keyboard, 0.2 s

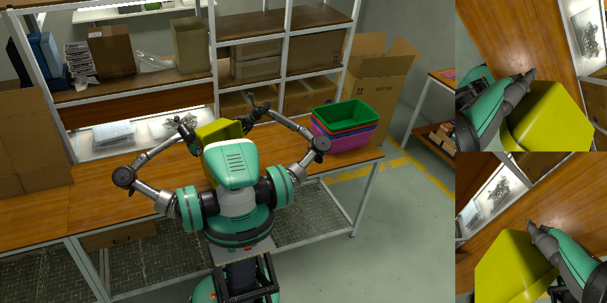R -9 1083 1440, -87 38 -31, 8 74 67, 0, tips 65 95 80, 23 80 104, 5 84 111, -13 78 106, -32 68 91. L -159 1087 1347, 63 43 65, 55 -83 1, 0, tips 64 -96 80, 23 -80 105, 5 -83 111, -13 -78 106, -32 -68 91. Base. Camera 1401, -2 65 76, 100 3 0

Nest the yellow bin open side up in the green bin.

R> d20 f2 w13 k3 q7 l3 ring 1 1 0 L> d33 f2 s3 k2 q7 l2
